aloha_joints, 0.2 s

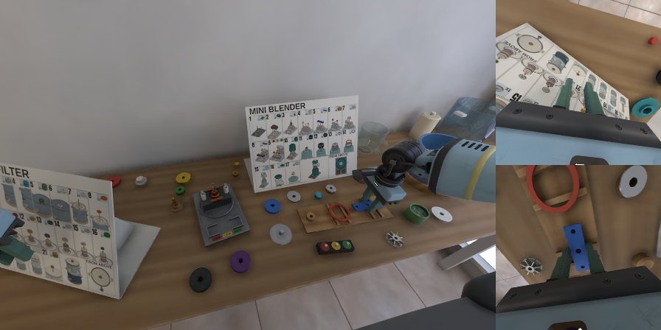R joints 105 70 -98 89 -94 69 -66, 483 -486 28, 0 0 -100, 100 -8 0, 29. L joints 130 72 -110 107 -88 82 33, 462 418 148, -1 0 -100, 0 100 0, 23. Torso joints 393. Base. Head -12 43. Camera 200 -18 561, 71 -16 -69, -21 -98 0
[2.272, 1.263, -1.911, 1.860, -1.542, 1.427, 0.581, 0.21, 1.828, 1.222, -1.715, 1.547, -1.643, 1.208, -1.149, 0.26, 0.393, 0.000, 0.000, 0.000, -0.215, 0.755]

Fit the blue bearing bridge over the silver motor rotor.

[2.272, 1.263, -1.911, 1.860, -1.542, 1.427, 0.581, 0.21, 1.828, 1.222, -1.715, 1.547, -1.642, 1.208, -1.149, 0.23, 0.393, 0.000, 0.000, 0.000, -0.215, 0.755]
